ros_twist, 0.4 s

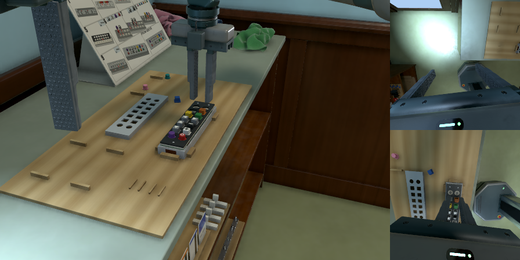R 500 -329 76, 0 0 -100, -98 22 0, 27. L 540 260 283, 0 0 -100, 0 -100 0, 128. Base. Camera 358 489 459, 16 -85 -50, -98 -19 1

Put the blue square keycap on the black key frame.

right_twist: {linear: {x: 0.100, y: -0.116, z: -0.007}, angular: {x: -0.02, y: 0.00, z: -1.26}}
right_gripper: {position: 0.027}
left_twist: {linear: {x: 0.000, y: 0.000, z: 0.000}, angular: {x: 0.00, y: 0.00, z: 0.00}}
left_gripper: {position: 0.128}
cmd_vel: {linear: {x: 0.000, y: 0.000}, angular: {z: 0.000}}
